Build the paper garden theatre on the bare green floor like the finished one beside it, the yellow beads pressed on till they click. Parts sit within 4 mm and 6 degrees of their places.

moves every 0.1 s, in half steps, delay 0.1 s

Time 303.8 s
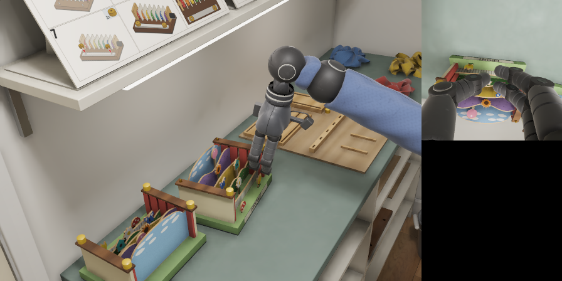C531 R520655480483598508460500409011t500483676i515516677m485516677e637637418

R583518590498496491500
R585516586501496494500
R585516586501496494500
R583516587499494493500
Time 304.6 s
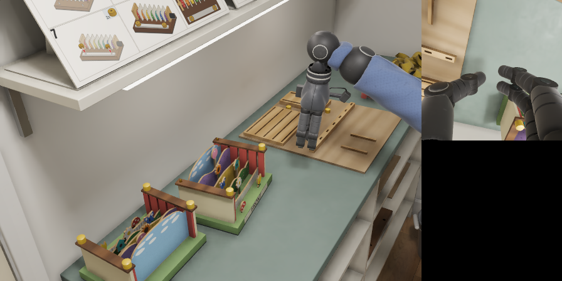C531 R554663518492600503466501406019t500478677i515520678m485520678e643639425

R583516587499494493500
R582514586499494493500
R577514579498496491500
R564510567497498493500
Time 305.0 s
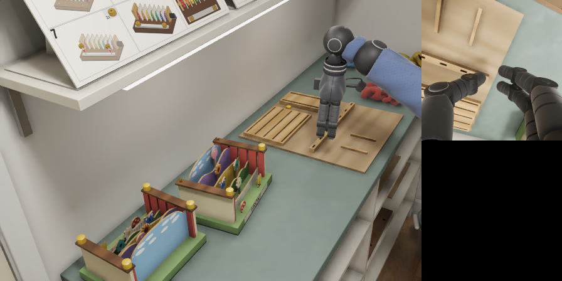C531 R571668536496600502470500404019t500478677i515520678m485520678e645638433

R547506549498498494500
R533502532499498496500
R518500513
R508496504
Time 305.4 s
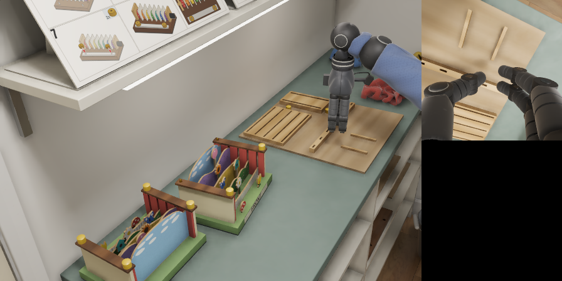C531 R580670546500600499472499404019t500478677i515520678m485520678e647636441

hold
hold
R502496499
B500496500
B499489500
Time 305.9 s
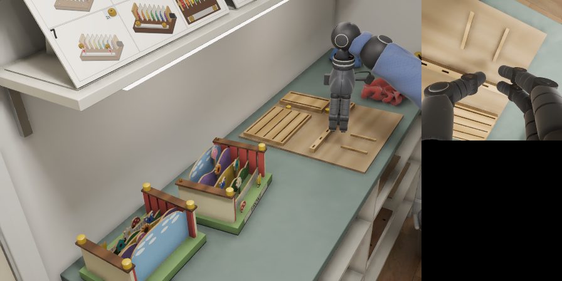C531 R581669546500600500472500404019t500478677i515520678m485520678e647636441

B498480500
B498473500
B498467500
B497462500
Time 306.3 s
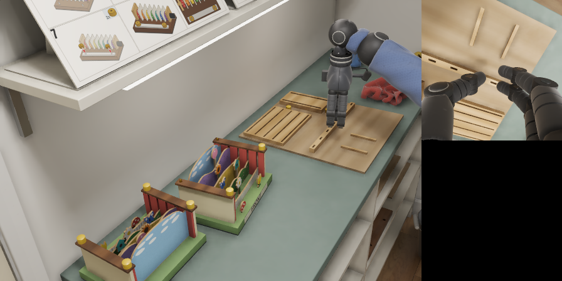C531 R580669555500600500472500404019t500478677i515520678m485520678e646636453

B497458501
B497457501
B497458500
B496460500
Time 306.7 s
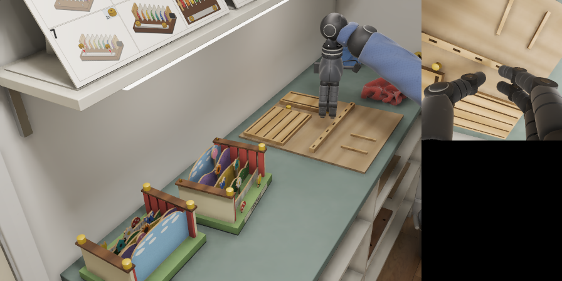C531 R577670572500600500472500404019t500478677i515520678m485520678e644636469

B497463500
B498469500
B498476500
B498483500
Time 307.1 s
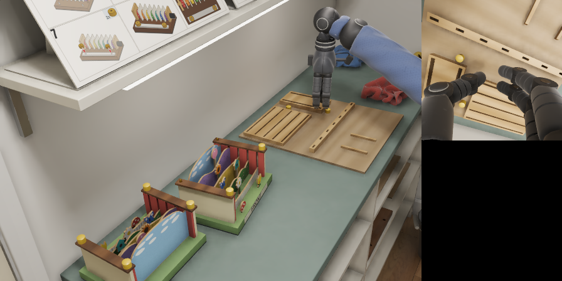C531 R576670585500600499472500404019t500478677i515520678m485520678e643636480

hold
hold
hold
hold
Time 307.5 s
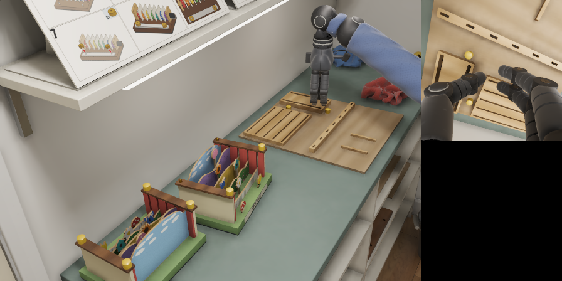C531 R576669589500600500472500404019t500478677i515520678m485520678e642637484

hold
hold
hold
hold
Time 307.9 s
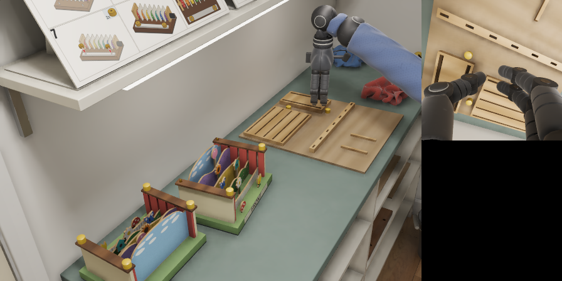C531 R575669589501600500472500404019t500478677i515520678m485520678e642636485

hold
R513496507501500502500
R526496520503498503500
R543496535
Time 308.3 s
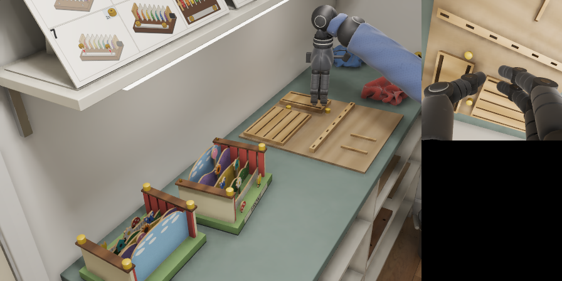C531 R577669590500600500472500404019t500478677i515520678m485520678e643637485

R552500543
R551518541500498500500
R542536530499498498500
R525538516
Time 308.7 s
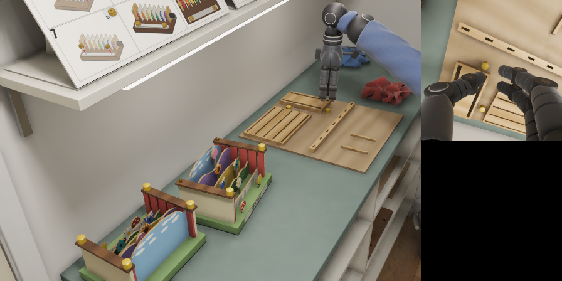C531 R586672599499600500473500404019t500478677i515520678m485520678e646637489

R509530505
R502516499
hold
hold
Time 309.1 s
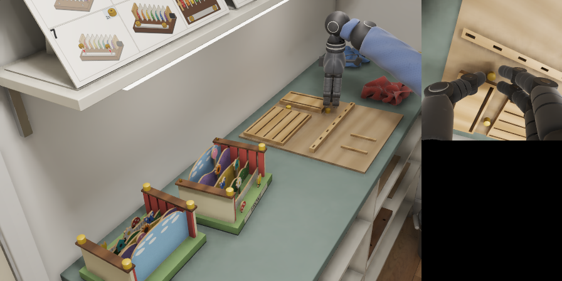C531 R588678600500600500473500404019t500478677i515520678m485520678e648637489

hold
R502510499
R500524500502498499500
R500530500
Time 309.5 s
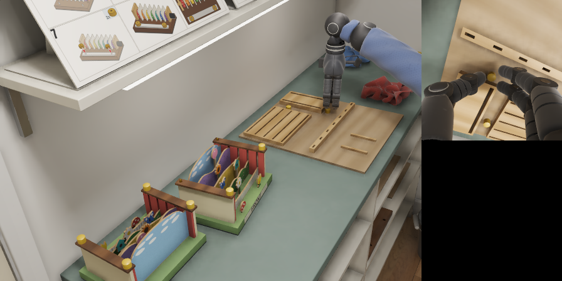C531 R588680600500600500474500404019t500478677i515520678m485520678e649637490

R501526502
R503516500
R503502497
R502498496
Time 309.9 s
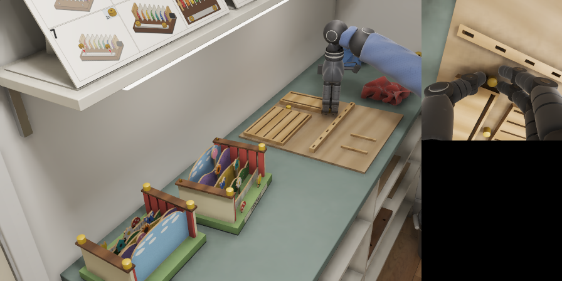C531 R588685601501600500474501403019t500479677i515520678m485520678e652638491

Rt500504500i500496500m500496500
Rt500505500m500495500
Rt500505500i500495500m500495500
Rt500505500i500495500m500495500
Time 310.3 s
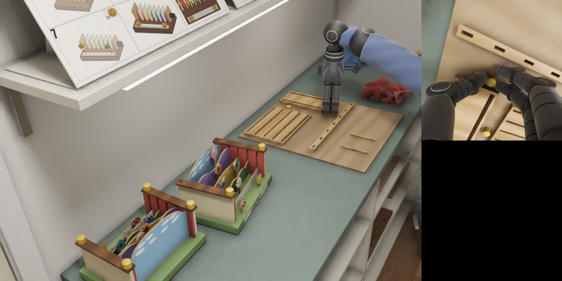C531 R588685600500600501474501403013t500482677i515517678m485517678e652638491

Rt500500499i500495500m500500499
Ri500495500m500500499
Rt500499499i500495500
Ri500495500
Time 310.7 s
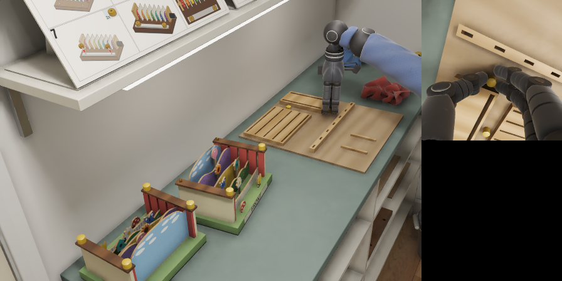C531 R588685600500600501474501403010t500482676i515512678m485517678e652638491

Rt500499500i500499500
Rt500503499m500498499
Rt500505499i500500499m500496499
R506496498t500504499i500499499m500497499
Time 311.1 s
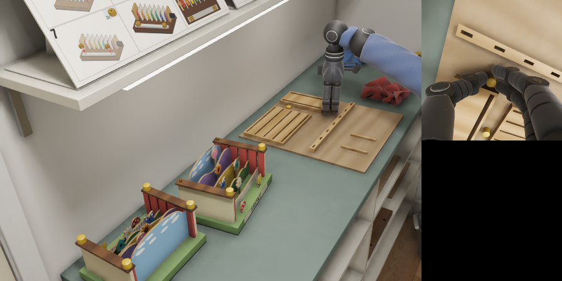C531 R588685600500600500474501403008t500482676i515509678m485517678e652638491

R508496494i500498499m500496499
R511496491t500503499
R511496491t500502499m500497499
Rt500501500i500501500m500499500
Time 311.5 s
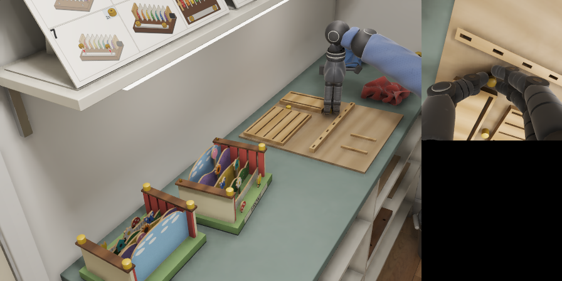C531 R589685599500600501474501403007t500483676i515508677m485517678e652638489

Rt500499500m500501500
Rt500498500i500503500m500502500
Rt500496500i500504500m500504500
Rt500495500i500506500m500505500
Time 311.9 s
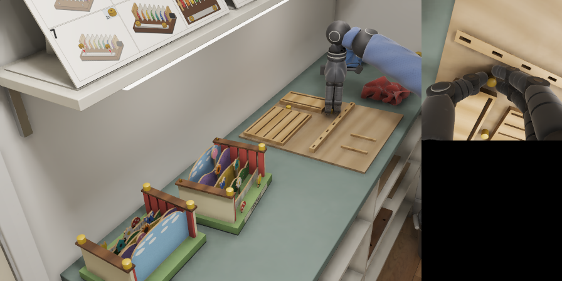C531 R590685599500600500474501403010t500482676i515510677m485518678e653639489

Rt500494500i500512501m500507500
Rt500497500m500507500
Rt500498500i500508501m500503500
hold
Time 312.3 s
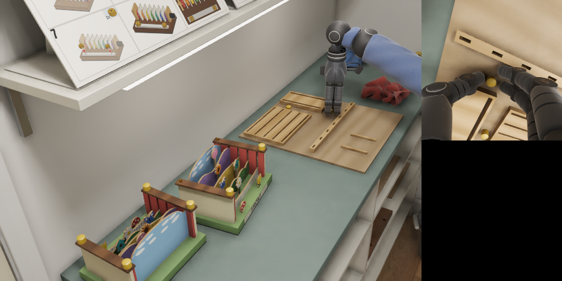C531 R590685599500600500474501403024t500476676i515520678m485525678e653639489

hold
Ri500501500
Rm500498500
Ri500501500
hold
R503494497
R503480497
R502464499t500503500i500497500m500497500
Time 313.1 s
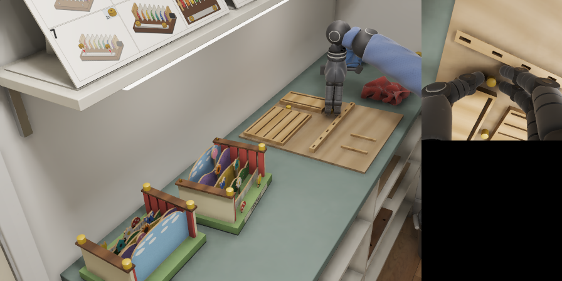C531 R590684599500600500474501403025t500476676i515523678m485523678e653639489

R497454503t500501500i500499500m500499500
R494456505t500504499i500497499m500497499
R494478505t500499500i500501500m500501500
R495504504t500502500i500498500m500498500
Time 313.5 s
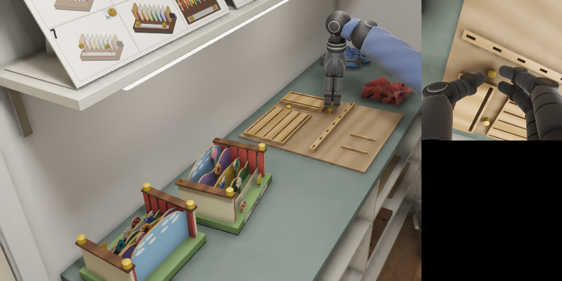C531 R589677600500600501474501403020t500478676i515521677m485521677e649637489

R500510503t500501501
Rt500501500i500499500m500499500
R503496497t500504499i500497499m500497499
Rt500501500i500499500m500500501
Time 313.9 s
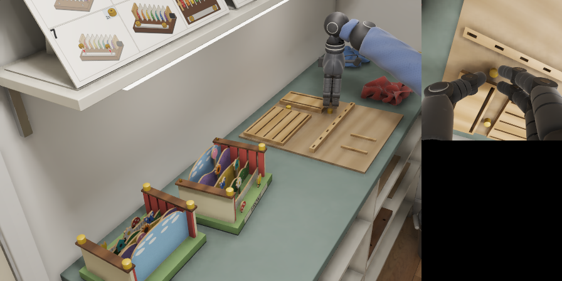C531 R588678601500600500474501403018t500479676i515519678m485520677e649637490

R500498497t500503499i500498499m500498499
R500510500498502501500t500506498i500496499m500496499
R500522500t500499501i500501501m500499500
R502528499
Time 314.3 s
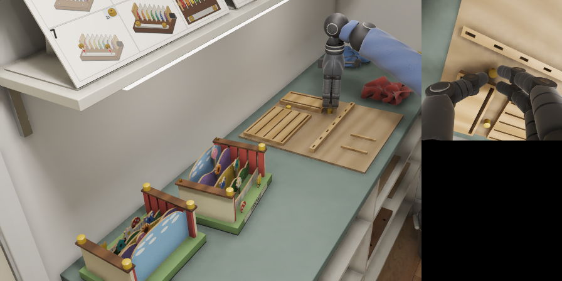C531 R588680600500600500473500404011t500484675i515517677m485518677e649637490

R502524499
R503512497501500502500
R503502497
hold
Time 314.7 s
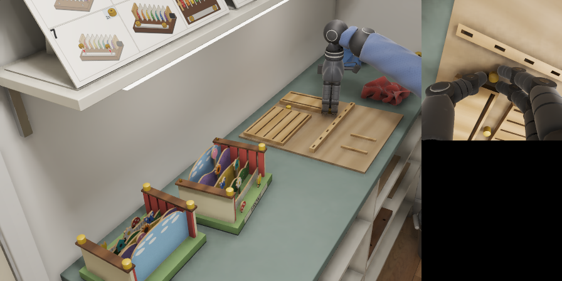C531 R588685600500600500473500404016t500480677i515519678m485518678e651638491

Rt500504500i500496500m500497500
Rt500505500i500495500m500496500
Rt500505500i500495500
Rt500505500i500495500m500496500
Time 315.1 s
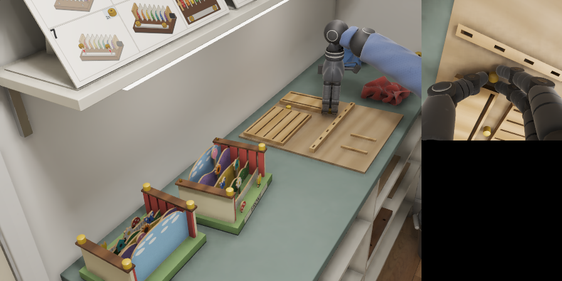C531 R588685600500600500473500404010t500483677i515516678m485516678e651638490

Rt500505500i500495500m500496501
Rt500500499i500494500m500500501
Ri500494500m500501500
Rt500504498i500497498m500497498
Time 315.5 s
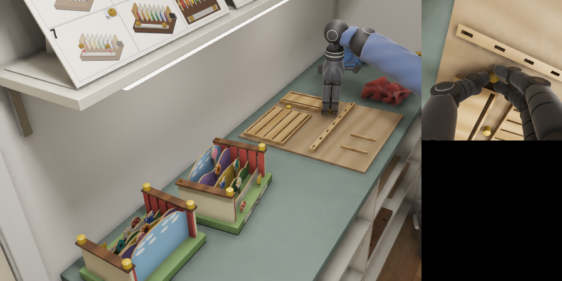C531 R588685600500600500473500404006t500484677i515512679m485514679e651638490

Rt500510497i500496497m500493497
Rt500514496i500492496m500490497
hold
Rm500489496
Rt500511495i500491496
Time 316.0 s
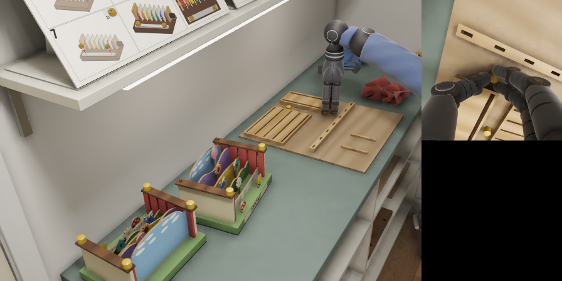C531 R588685600500600500473500404002t500487677i515510678m485514678e651638490

hold
Ri500492497
R502496499
R502486499
R500476497
R492468491498500501500
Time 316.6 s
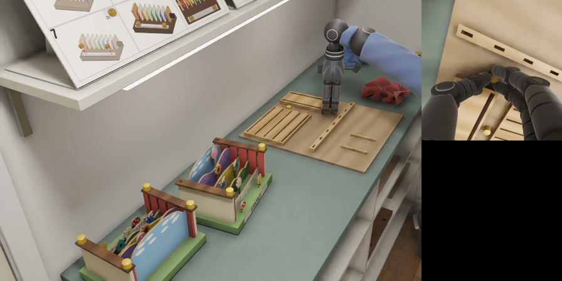C531 R588684600500600500473500404002t500487676i515510678m485514678e651638490

R481468479
R461470464497502503500
R444472450495504504500
R424472438494504505500
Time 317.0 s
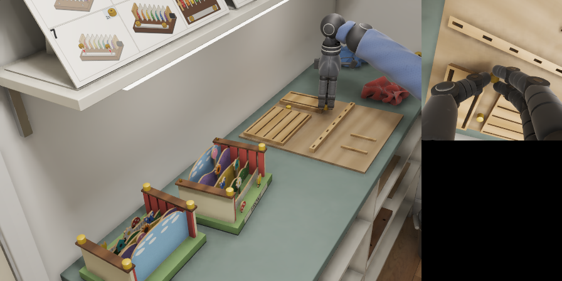C531 R580677594498600498472497404002t500487676i515510678m485514678e644637486

R411472431493506503500
R404472428491506505500
R402470430492506506500
R404470431492506506500
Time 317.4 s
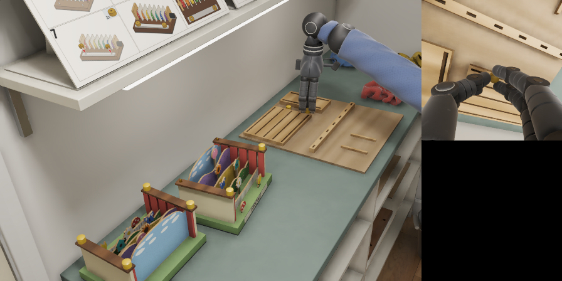C531 R563673581495600493469492405002t500487676i515510678m485514678e636635481

R402470430492506506500
R402472430492506506500
R401472428492506506500
R401472428493504503500
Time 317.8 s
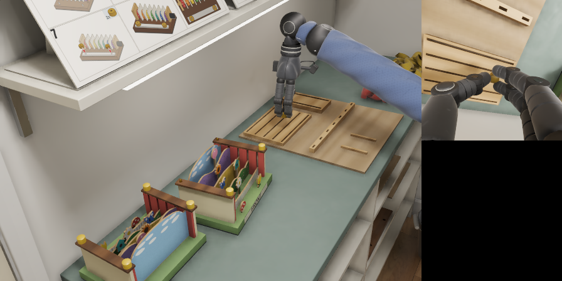C531 R542668567491599489465486407002t500487676i515510678m485514678e626631475

R401472428493504503500
R402470430491506502500t500512495i500493497m500488495
R402466430491506502500
R404462431491506502500
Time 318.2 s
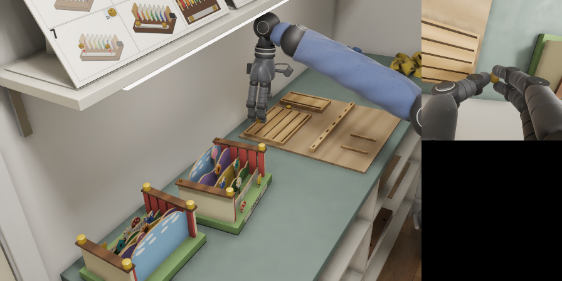C531 R520662552489598483462480410002t500487676i515510678m485514678e616626471

R405462430493504501500
R404468428493504498500
R405474430495504497500
R417482436501504494500
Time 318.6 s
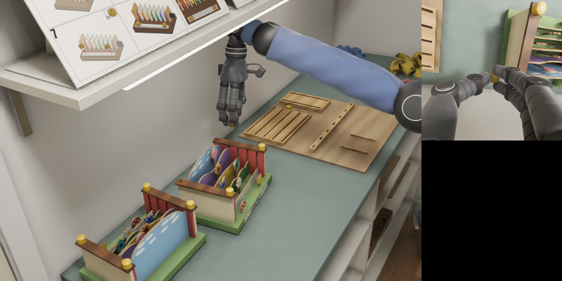C531 R499656538491597479459477412002t500487676i515510678m485514678e605618469

R435488445509504492500
R458492454519502492500
R478492463525502493500
R496494475526502494500
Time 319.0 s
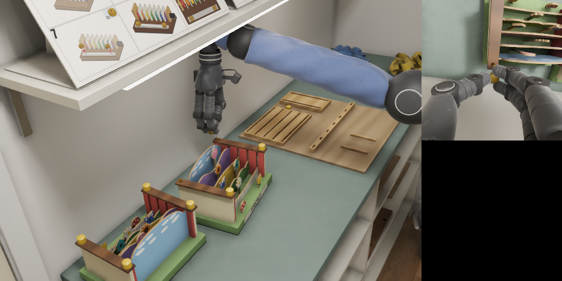C531 R486655526497600490455490411002t500487676i515510678m485514678e601614473

R503496485522500495500i500494498
hold
R505498496503500500500
hold
